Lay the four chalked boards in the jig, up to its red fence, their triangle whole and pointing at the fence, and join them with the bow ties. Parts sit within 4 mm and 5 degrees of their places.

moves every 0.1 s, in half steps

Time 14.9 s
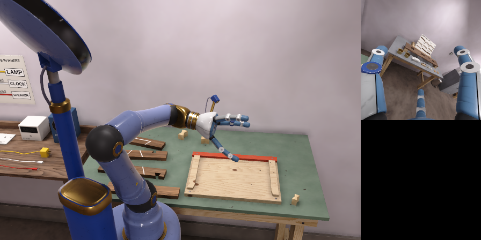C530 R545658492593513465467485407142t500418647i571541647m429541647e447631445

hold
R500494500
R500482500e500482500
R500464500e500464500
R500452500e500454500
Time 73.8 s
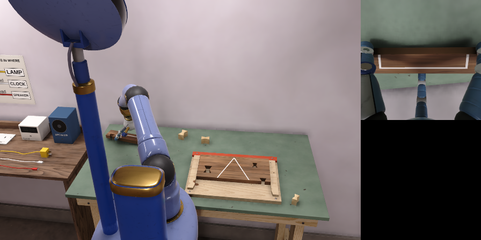C530 R436757649511595527437486576134t500398636i593556630m490509648e453659564

R501462499
R499476499
hold
R500498500
hold
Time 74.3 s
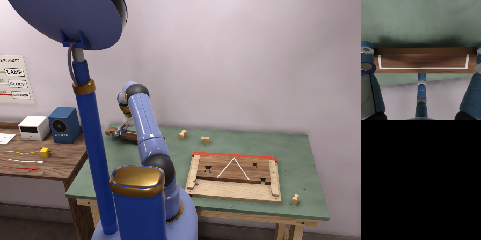C530 R436753649511595528437485576134t500398636i593556630m490509648e454656563

hold
hold
R509478490500508500500
R523458475500520500500
R542452454500534500500
R558462439500544500500
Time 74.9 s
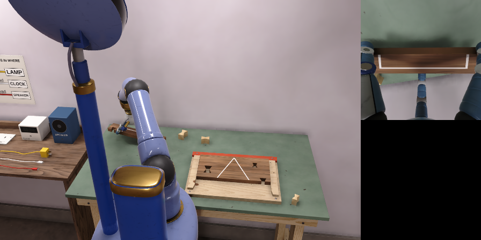C530 R441746644514595526448485584133t500398637i593556630m490509648e454648559

R569476430499552499500
R570486426497556500500
R571492424497556500500
R574492424499556499500
R574494424499556499500
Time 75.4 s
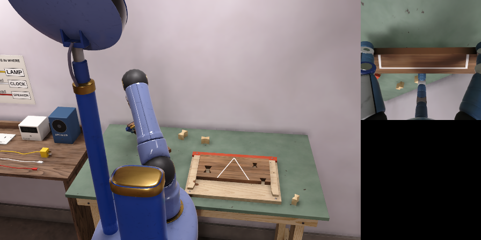C530 R458743627523595518488484598133t500398637i593556630m490509648e455634549

R573494426497556497500
R573494426496558499500
R573494426497558500500
R573496426499556499500
R574496427499556499500
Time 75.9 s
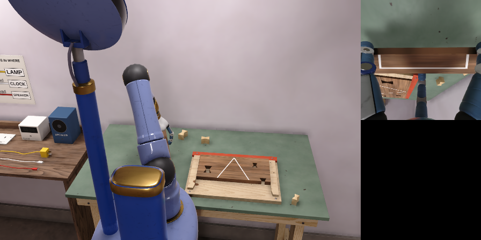C530 R479741605530596503542485589133t500398637i593556630m490509648e458627543

R573496428497556500500
R574498427497556500500
R573498426499556499500
R573500426499556499500
R573500426499554499500
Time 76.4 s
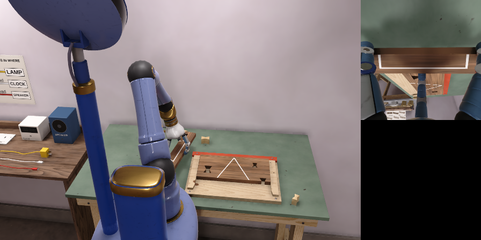C530 R496741587527596489578485561133t500399637i593556630m490509648e464623539

R574502427499554501500
R574502427499556501500
R574502427499556499500
R573504426499554499500
R573504426500554500500
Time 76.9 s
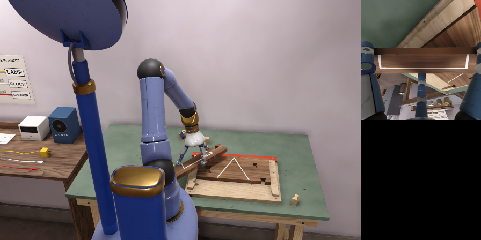C530 R515742567518596477598485516133t500399637i593556630m490509648e473621538

R576504425500556500500
R576504425499556499500
R574506427499554499500
R573508426500554500500
R569514430499552501500
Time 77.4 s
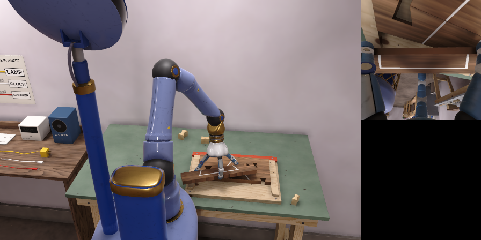C530 R536744546503596471591485461133t500399637i593556630m490509648e486623539

R563520436499546501500
R547526454499534501500
R528524472499522501500
R512514487
R504504496
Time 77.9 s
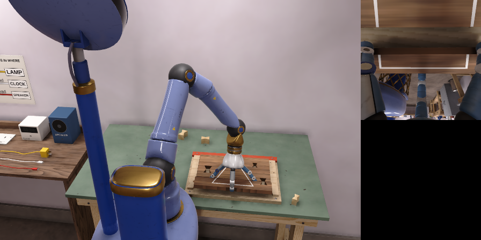C530 R546750535493595470577486438133t500399637i593556630m490509648e498628543

hold
hold
hold
hold
R499504504501502501500
R499508510503502506500
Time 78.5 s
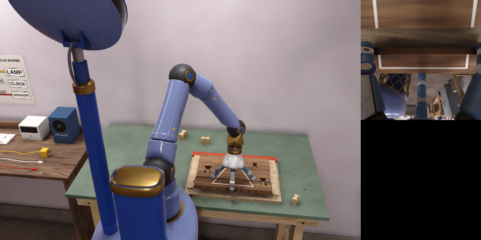C530 R546750535492595471577487438133t500399637i593556630m490509648e499629543

R499510507
R500512503
R503508500
R506506500501500499500
R504508498500500497500
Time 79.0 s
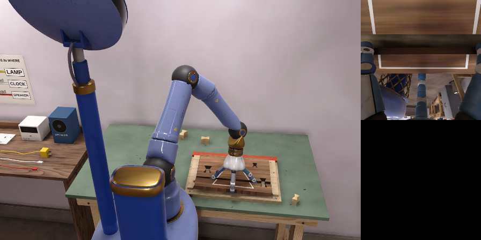C530 R547753536491595471577488437133t500399637i593556630m489509648e501630544

R500510500500500497500
R500512500500500497500
R499512499500502497500
hold
hold
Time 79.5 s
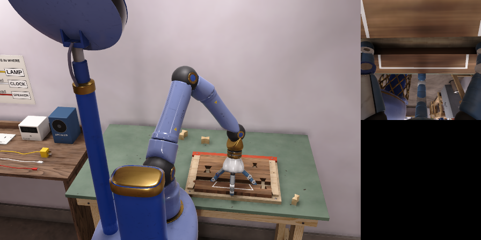C530 R546755536493595471576486437133t500399637i593556630m489509648e501632546

hold
Rt500493494i499496503m496502499
Rt500486488i499493505m494504500
Rt500487487i498491505m494504499
R500500500t500493493i497494504m493505500
Rt500501500i499500500m495503501
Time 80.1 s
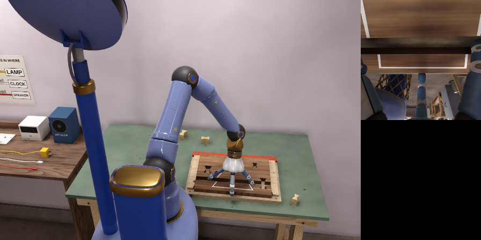C530 R546755536493596471576486437142t500386625i592549634m483513647e501632545

Rt500502503i499505498m498501501
Rt500503503i498507497
Ri497508498
Rt500501501i499506498
Ri502503497
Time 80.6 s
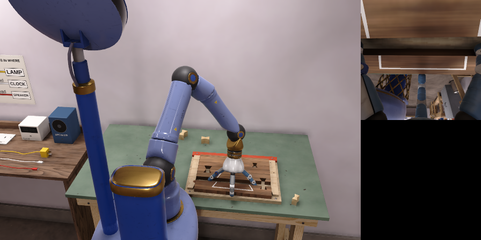C530 R546755536493595471576486437142t500389628i590558631m481514648e501632546

Ri502496501
Ri502493502
R500500500501500499500t500501501i501495502m500499500
R500498500514498496500t500503502i500498501m499499499
R500496500527498494500t500503502m498499499
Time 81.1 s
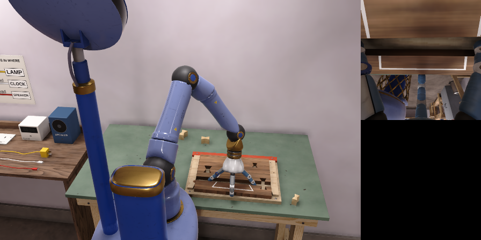C530 R546756536494597474577488437142t500390629i593553632m481513648e501630544

R500496497536498493500t500503502m498499499
R500496500539498492500t500502501
R503494506536498493500
R505494510532500494500t500501500
R507496517525500496500m500500499
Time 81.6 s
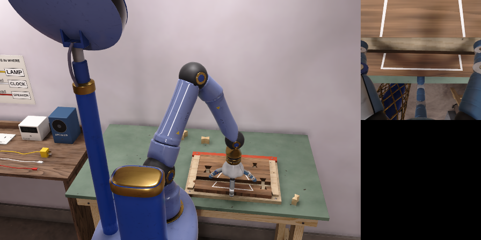C530 R547755538501600505577503437142t500394631i593553632m478513647e509621525

R510496522520500496500m501500498
R513496525517500496500t500501501m503499498
R511496524515500498500m504499498
Rm505498498
R502494504m505498499
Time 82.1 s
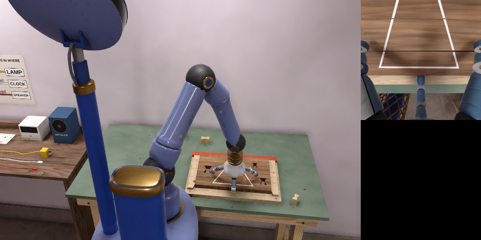C530 R549754543503598518578509437141t500395632i593553632m480512645e513620518

R498480496507500498500t500499499m504498501
R498464490513500498500m502498502
R498460485515500498500m501498502
R498466487513500498500t500501501m498500501
R498482493508500500500m497501499
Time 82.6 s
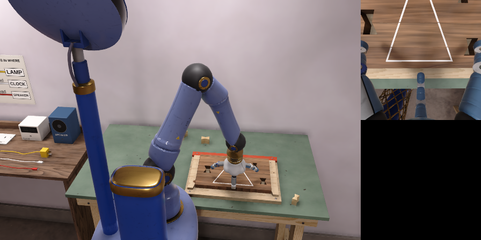C530 R549747541505596528578513438140t500394632i593553632m481511648e510615508

Rm498502499
R500500500
Rt500499500m499501500
R497498503t500517511i476487515m493504500
R492492517500502500500t500533514i471484515
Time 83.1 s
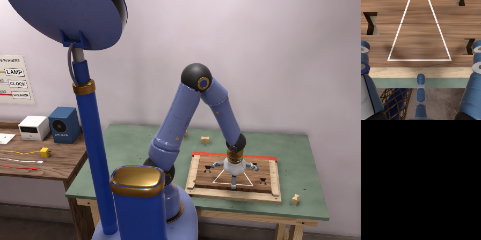C530 R549746541505595529578515439136t500399636i588550636m478513647e510615507

R482486538t500532511i473485511
R468484563499504499500t500521504i484491503
R457488583499508499500t500512501i488493501
R452492594501508499500t500509500i490494500
R451492599501508499500t500510500i490494500
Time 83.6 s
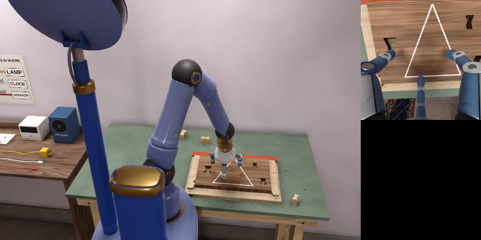C530 R540743558507596528575514435091t500436647i555532647m472516647e502614515

R451490599501508499500t500513500i490494500
R448490602501508499500t500514500i490494500
R450492600500508500500t500512500i490494500
R450494600499508501500t500511500i490494500
R450496600497508500500t500512500i490494500
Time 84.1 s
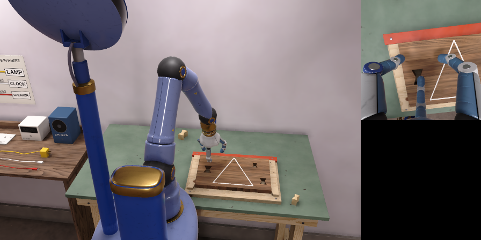C530 R528741585510596527570513429066t500455647i540523647m472516647e489617530

R448498599496508502500t500512500i490494500
R450502600494508503500t500506500i490495500
R451504599493508505500t500505500i495498500
R450506600490508505500t500502499i499500499m501499499
R450506600489506506500t500506498i496497498m506497498
